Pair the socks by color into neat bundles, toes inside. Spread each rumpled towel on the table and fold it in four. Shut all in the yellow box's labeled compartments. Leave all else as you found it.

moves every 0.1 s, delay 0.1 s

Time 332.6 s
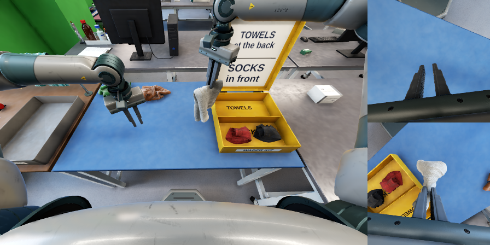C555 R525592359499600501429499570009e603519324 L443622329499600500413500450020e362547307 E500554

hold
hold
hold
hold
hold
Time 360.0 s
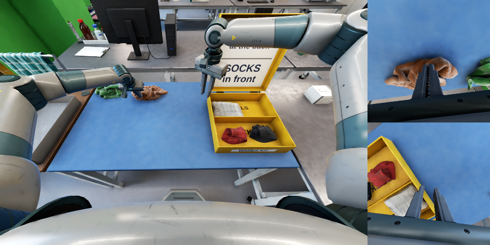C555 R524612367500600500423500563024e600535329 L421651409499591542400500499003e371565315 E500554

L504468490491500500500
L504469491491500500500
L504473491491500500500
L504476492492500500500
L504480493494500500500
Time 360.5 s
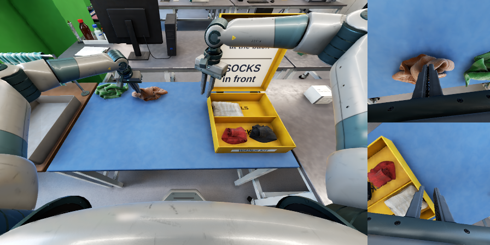C555 R524612367500600500423500563024e600535329 L422638405500595531400500499003e373558317 E500554

L503486495496500500500
hold
hold
hold
hold
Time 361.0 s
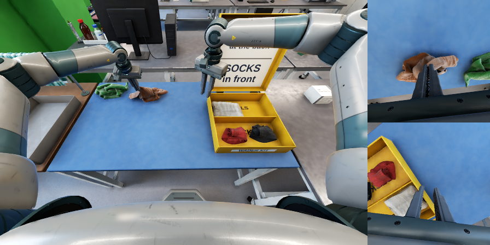C555 R524612367500600500423500563024e600535329 L423634404500597526400500499003e374556318 E500554

R500495499500503502536 L501491496
R500491499499505505500 L503484493499500500500
R501488498498507508500 L504478491498499500500
R501487498498507509500 L505476490497499500500
R501487498498507509500 L505476489497499500500
R500487499498508509500 L506475489497499500500e503484501
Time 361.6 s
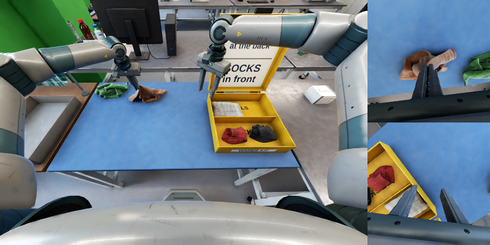C555 R524608367492600498428495569060e605535327 L424628402500597524400500498003e373552317 E500554

R499486498497508510500e514503493 L505473488497498500500e503484501
R499485498497509511500 L505472488497498500500
R499484498497509512500 L506469487497498500500
R499485498497510512500 L507469486497498500500
R499485499496511513500 L507468486496498500500
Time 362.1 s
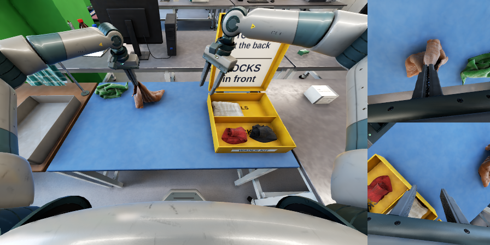C555 R524603367476597496438488578060e613536323 L426617397500598520400500496003e373545317 E500554

R499484499496512513500 L507466485496498500500
R498485500496512514500 L507464485496498500500
R497486499496512515500 L508463484496498500500
R497488499496513515500 L508462484496498499500
R497489499496513516500 L509463483496498499500
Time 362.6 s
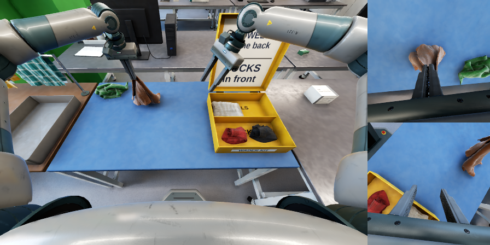C555 R523597367457590496455482588060e621541318 L429602391499599515400500493003e374538316 E500554

R497492500495512517500 L508462483496498499500
R496493500495511518500 L508462483496498500500
R495495499494508519500 L509462483496498500500e509478501
R495495498493506520500 L509463484497498500500
R494496497492504520500 L509464484497498500500
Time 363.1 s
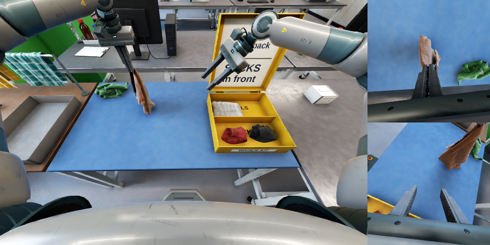C555 R521594367436577498475481595060e629550312 L432587385500600510401501490003e375530316 E500554

R494496498493504520500 L508465484497498500500
R494496499493504520500 L508466484497498500500
R495496499493505519500 L507467485498498500500
R495496499493504519500e506526492 L507469486498498500500
R495496499494504518500e505525492 L507471486498498500500
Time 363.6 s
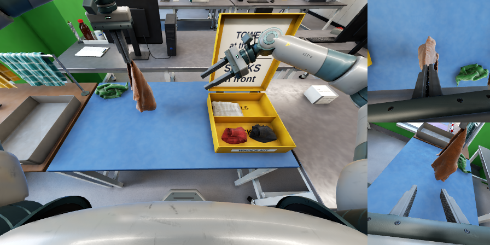C555 R519592367417555495485486598060e634562308 L436573379500600506401500487003e377522315 E500554

R495497499494504517500e503526493 L506473487498498500500
R494497499495503516500 L506474488498498500500
R495498499495503515500 L505476489498498500500
R495498499495503514500 L505477489498498500500e508482498
R496499499495503513500 L505479489e508478495
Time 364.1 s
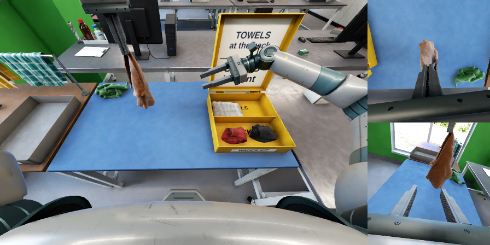C555 R516592367406534496493492599060e635572305 L438562374500600503401500485003e380517314 E500554

R496499499496503513500 L505481490499499500500e508479495
R496499499496502512500 L505482491499499500500
R495499499496502512500 L504483491498498500500
R495499499496502511500 L503484492e507489499
R496500499497502510500 L503485493e506488498
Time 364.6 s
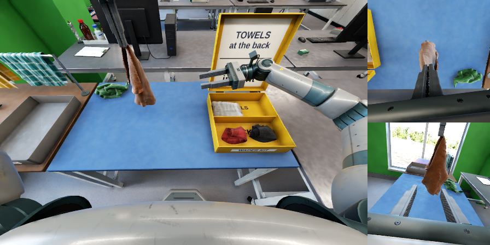C555 R515592368401517498497498600060e634582302 L441555371499600501402500483003e382509312 E500554

R497500499498502507500 L502489494e505490498
hold
hold
hold
hold
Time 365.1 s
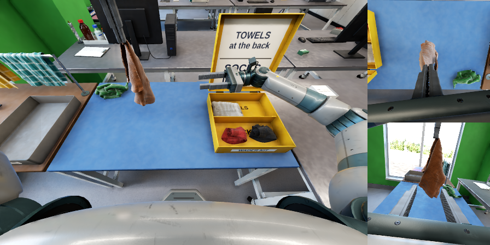C555 R514592368400509499499500600060e634586301 L441552369499600500402500482003e383507311 E500554

hold
hold
R499498498 L499499498
hold
hold
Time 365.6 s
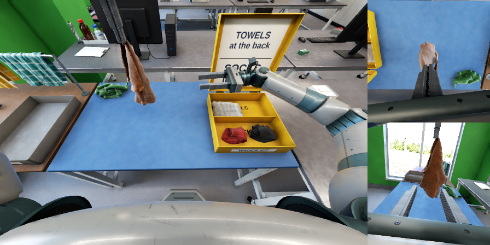C555 R514592368400509499499500600060e634586301 L441552369499600500402500482003e383507311 E500554

hold
L499499499
hold
hold
hold
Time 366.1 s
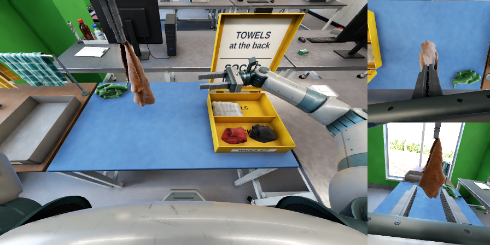C555 R514592367400509499499500600060e634586301 L441552369499600500402500482003e383507311 E500554

hold
hold
hold
hold
hold
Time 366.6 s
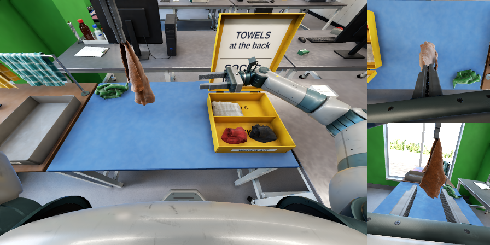C555 R514592367400509499499500600060e634586301 L441552369499600500402500482003e383507311 E500554

hold
hold
hold
hold
hold
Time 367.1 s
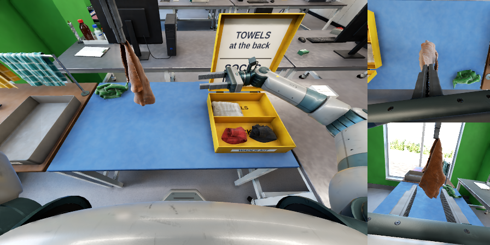C555 R514592367400509499499500600060e634586301 L441552369499600500402500482003e383507311 E500554

hold
hold
hold
hold
hold
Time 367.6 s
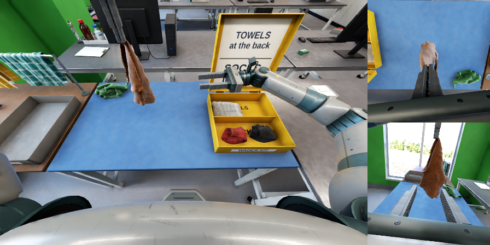C555 R514592367400509499499500600060e634586301 L441552369499600500402500482003e383507311 E500554

hold
hold
hold
hold
hold
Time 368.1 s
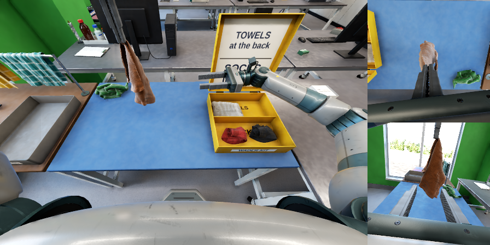C555 R514592367400509499499500600060e634586301 L441552369499600500402500482003e383507311 E500554

hold
hold
hold
hold
hold
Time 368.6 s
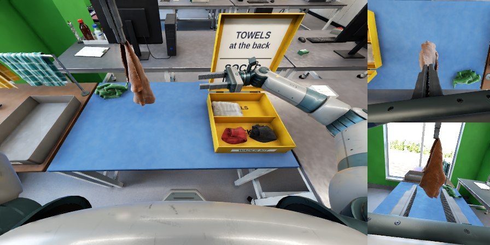C555 R514592367400509499499500600060e634586301 L441552369499600500402500482003e383507311 E500554

hold
hold
hold
hold
hold
hold
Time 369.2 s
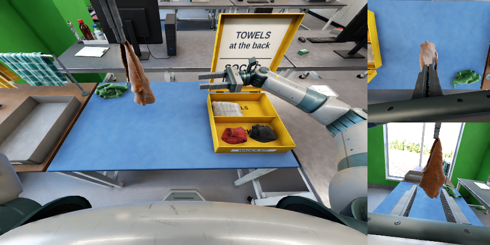C555 R514592367400509499499500600060e634586301 L441552369499600500402500482003e383507311 E500554

hold
hold
R491499498500500500492
R482499497
R473500495
R468500495500500501492
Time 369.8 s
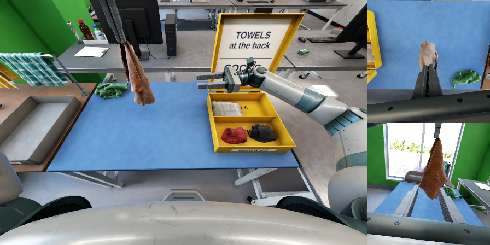C555 R509592367400509499499500600052e632586303 L441552369499600500402499482003e383507311 E500554

R464500495
R460500494500500502492
R456500494
R452501493500500502496e474506521
R450501493e471505522
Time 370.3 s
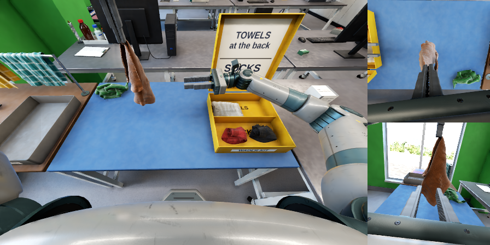C555 R493592365400507499499500600032e624589309 L441552369499600500402499482003e383507311 E500554

R450501493e470505522
R452500493500500501500e470506520
R455499493
R460500493500500501500
R464500494500500501500
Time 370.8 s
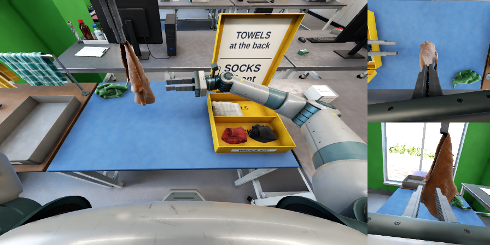C555 R473593362400505499499500600032e612591317 L441552369499600500402500482003e383507311 E500554

R469500495
R473500496501500501500
R482500497
hold
hold
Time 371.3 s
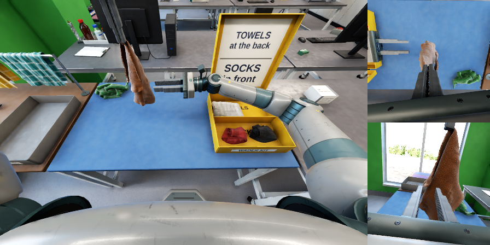C555 R463593361400504498498500600032e605593321 L441552369500600500402500482003e383507311 E500554

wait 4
R501499499
hold
hold
R494499498
R487500497
R478500496
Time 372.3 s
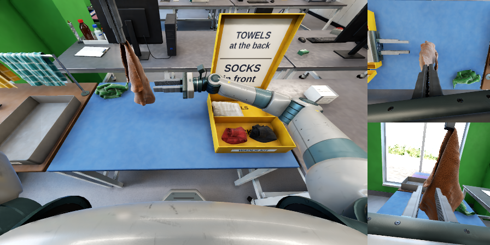C555 R462594361400504498498500600032e604593322 L441552369500600500402500482003e383507311 E500554

R473501496500501500500
R470502496
R469502496
R473501496
R478500497500500501500
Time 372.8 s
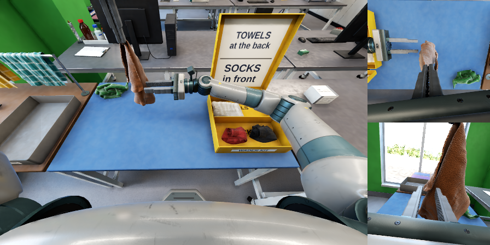C555 R450594360400504499499500600032e595593326 L441552369500600500402500482003e383507311 E500554

R486500497
hold
hold
hold
hold
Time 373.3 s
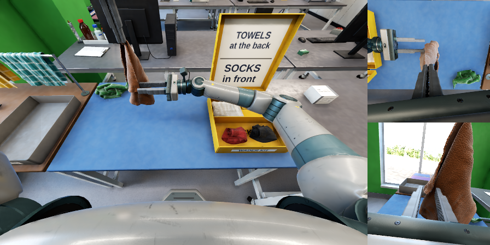C555 R446595359400503499499500600032e592594326 L441552369500600500402500482003e383507311 E500554

hold
hold
hold
hold
hold
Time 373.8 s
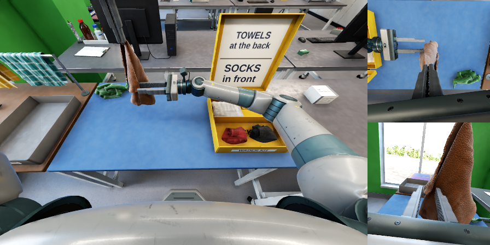C555 R446595359400503499499500600032e592594326 L441552369500600500402500482003e383507311 E500554

hold
hold
hold
hold
hold
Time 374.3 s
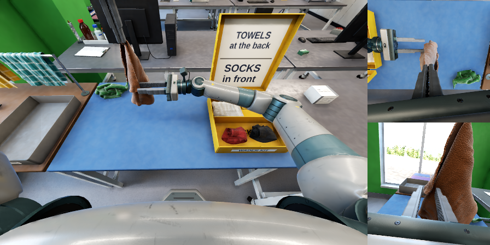C555 R446595359400503499499500600032e592594326 L441552369500600500402500482003e383507311 E500554

hold
hold
hold
hold
hold
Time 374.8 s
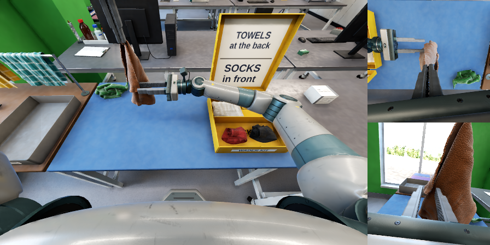C555 R446595359400503499499500600032e592594326 L441552369500600500402500482003e383507311 E500554

hold
hold
hold
hold
hold
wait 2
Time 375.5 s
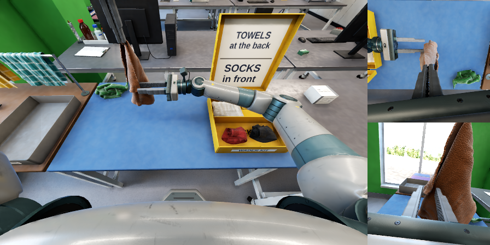C555 R446595359400503499499500600032e592594326 L441552369500600500402500482003e383507311 E500554

hold
hold
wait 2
R500499496
R500499493
R499498491500500499500
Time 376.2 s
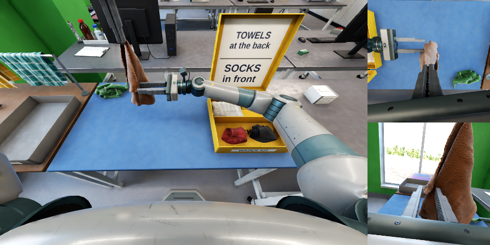C555 R446595358400503499499500600032e592594326 L441552369500600500402500482003e383507311 E500554

R497498491
R494497493
R492499494
R491498496
R491498497
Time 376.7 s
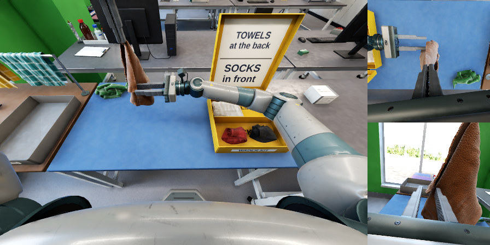C555 R443595356400504499499500600032e591592328 L441552369500600500402500482003e383507311 E500554

hold
hold
R500499499
hold
hold
hold
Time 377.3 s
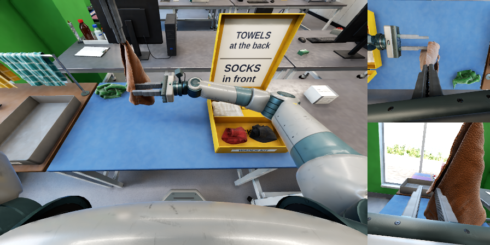C555 R441594356400504499499500600032e589592328 L441552369500600500402500482003e383507311 E500554

hold
hold
hold
hold
hold
hold
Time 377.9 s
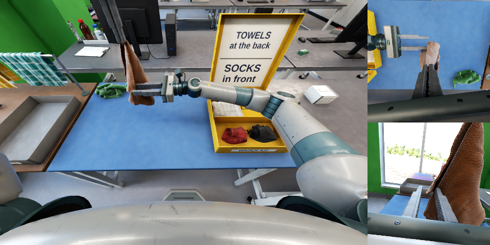C555 R441594356400504499499500600032e589592328 L441552369500600500402500482003e383507311 E500554

hold
hold
hold
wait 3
R502499498 L501499498500502500500
R503499498 L501499498500504500500
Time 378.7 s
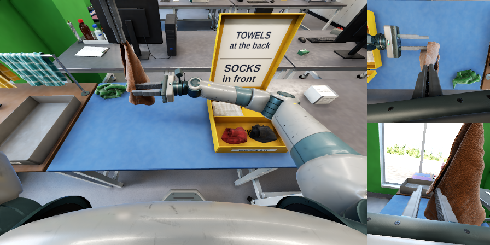C555 R441594356400504499499500600032e589592328 L441552369500600500402500482003e383507311 E500554

R504499498 L501499498500507500500
R504499499 L501499499500508500500
R505498499 L501499499500509500500
R505498499 L501499499500509500500
R506498499 L501498498500510500500e503497500
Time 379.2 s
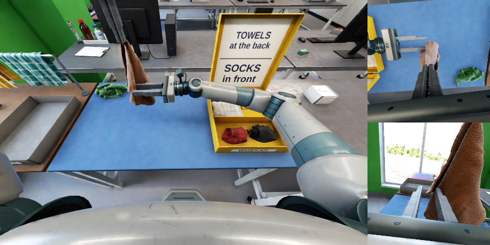C555 R443594356400504499499500600032e591592328 L441552369500600500400500493003e383508312 E500554

R506499498 L501498498500511500500e503493498
R507499498 L501498498500513500500
R507499498 L501499499500514500500
R507499498 L501499499500515500500
R507499498 L500499499500515500500e502502502
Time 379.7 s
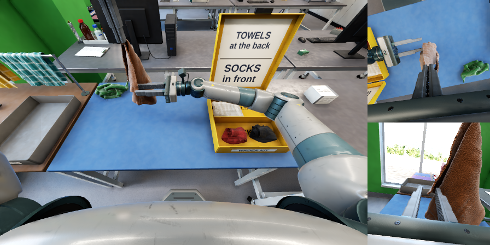C555 R445594356400504499499500600032e593592327 L441552369500600500401500510003e383506311 E500554

R507499498 L501499499500515500500
R508498498 L501499498500515500500
R507498498 L501498498500514500500
R507499498 L501499498500514500500
R506499498 L500499499500513500500
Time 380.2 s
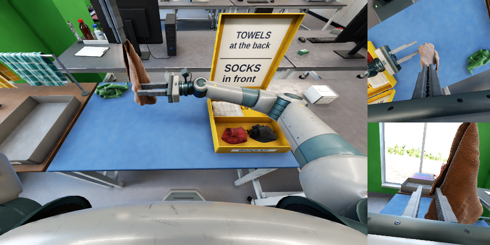C555 R448594356400504499499500600032e595592326 L441552369500600500405500531003e383507311 E500554

R506499499 L500499499500513500500
R506499499 L500499499500512500500
R506499499 L501499498500511500500
R506499498 L501499498500510500500
R505499498 L501498498500509500500
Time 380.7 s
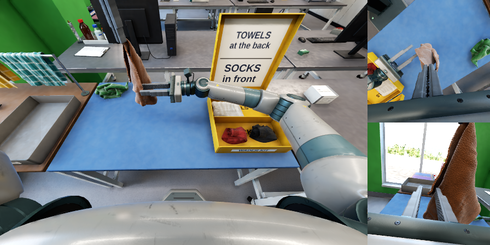C555 R450594355400504499499500600032e597592325 L441552369500600499412500547003e383508312 E500554

R504499498 L501498499500508500500
R504499498 L501499499501508500500
hold
hold
L500499498500501500500
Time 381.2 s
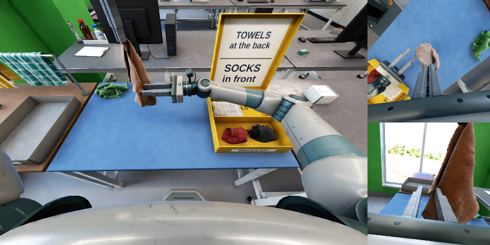C555 R452594355400504499499500600032e598592324 L441552369500600500417500556003e383509312 E500554

R500498499
hold
hold
L501498499
hold
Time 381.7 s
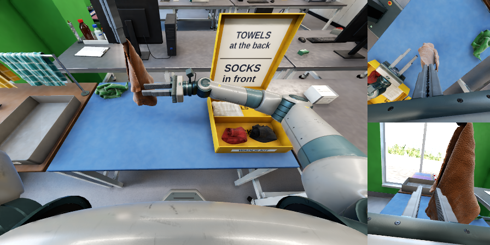C555 R452594355400504499499500600032e598592325 L441552369500600500417500556003e383509312 E500554

hold
hold
hold
hold
hold
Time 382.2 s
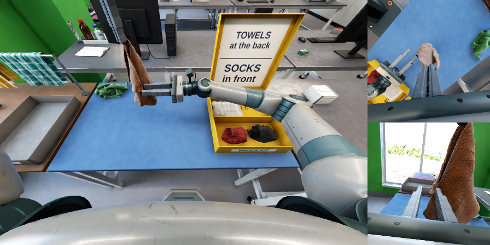C555 R452594355400504499499500600032e598592325 L441552369500600500417500556003e383509312 E500554

hold
hold
hold
hold
hold
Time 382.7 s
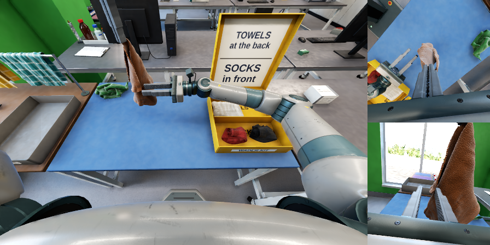C555 R452594355400504499499500600032e598592325 L441552369500600500417500556003e383509312 E500554

hold
hold
R497500499
R494501498
R490502498500500501500
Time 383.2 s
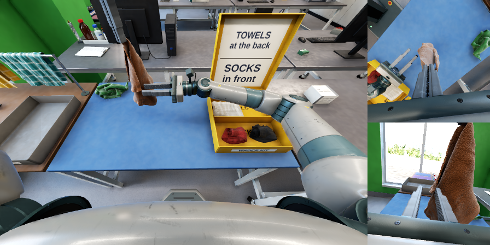C555 R451594355400504499499500600032e597592325 L441552369500600500417500556003e383509312 E500554

R487502498
R485501498
R483500498
R483499496
R485499496
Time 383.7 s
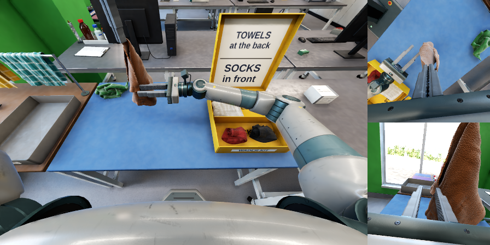C555 R445595355400503499499500600032e592594326 L441552369500600500417500556003e383509312 E500554

R487499495
R490499496 L501499498
R493499497
R497499498
hold
